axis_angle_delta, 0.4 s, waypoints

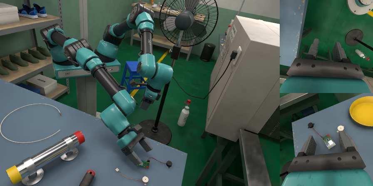R 975 -15 54, 76 41 -50, 47 -88 0, 68. L 743 113 102, -14 -21 -97, -81 59 -1, 44. Camera 1316 -299 630, -70 45 -55, 46 88 14

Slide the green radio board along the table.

right position: 0.4 0.1 -0.5; rotation: -0.63 -0.26 -0.73 0.1; gripper: 5.3
left position: 0.0 0.0 0.0; rotation: -0.03 -0.10 0.99 0.1
